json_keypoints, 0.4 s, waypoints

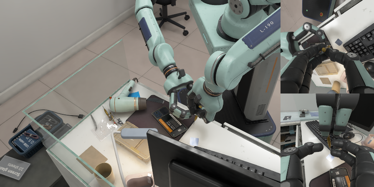R 312 512 119, -32 87 -36, 94 34 0, 20, tips 0 -22 159, 15 21 160, -15 20 160. L 311 537 165, 13 -34 -93, -32 88 -36, 0, tips 0 4 172, 15 -14 180, -15 -7 177. Camera 476 1134 886, 3 -71 -71, -99 7 -11
{"right": {"points": [350.7, 406.9, 163.0, 293.5, 505.0, 119.5, 330.9, 518.7, 119.4], "thumb": [0.0, -21.9, 158.6], "index": [15.2, 20.8, 159.6], "middle": [-15.2, 20.2, 159.8]}, "left": {"points": [296.0, 577.3, 276.8, 307.8, 545.5, 161.2, 314.2, 528.0, 168.4], "thumb": [0.0, 3.5, 171.9], "index": [15.2, -14.0, 179.7], "middle": [-15.2, -6.5, 176.6]}}

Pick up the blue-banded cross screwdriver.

{"right": {"points": [372.1, 345.5, 187.6, 315.1, 443.6, 143.7, 352.5, 457.2, 143.6], "thumb": [0.0, -21.7, 158.6], "index": [15.2, 20.6, 159.7], "middle": [-15.2, 20.3, 159.7]}, "left": {"points": [296.0, 577.0, 277.0, 307.9, 545.2, 161.5, 314.3, 527.7, 168.7], "thumb": [0.0, -9.7, 164.1], "index": [15.2, 1.1, 173.5], "middle": [-15.2, -3.2, 175.5]}}
